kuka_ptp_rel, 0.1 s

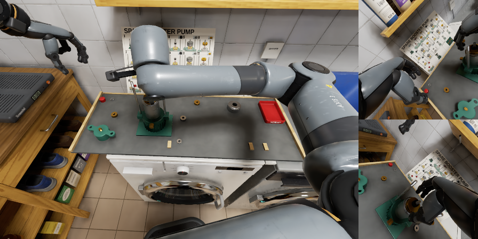R joints 70 46 -61 124 49 -93 79, 525 2 196, 0 -2 -100, 99 11 -1, 58, tips 17 11 124, 27 86 125, 6 84 125, -13 41 63. L joints 102 84 -89 106 107 -52 8, 618 217 276, -1 0 -100, -82 58 1, 52, tips 17 -12 124, 27 -81 125, 6 -81 125, -13 -40 66. Torso joints 645. Base. Head -12 52. Camera 124 -16 543, 61 -13 -78, -21 -98 0

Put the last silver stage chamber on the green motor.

R: GRIP(72.8)
R: SET_index({index_x -0.5, index_y -1.3, index_z 0.1})
R: SET_ring({ring_x 0.1, ring_y -0.4, ring_z 1.5})
L: GRIP(52.6)
